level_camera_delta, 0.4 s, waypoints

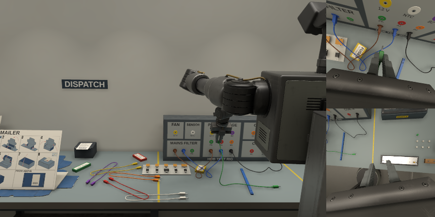R 929 273 1146, -17 91 39, 96 6 28, 30. L 331 497 1388, 0 92 40, 100 0 0, 11. Base. Camera 683, 0 22 98, 100 -2 0

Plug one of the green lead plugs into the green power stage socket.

R501500500 L494539545509498500489 B500500500
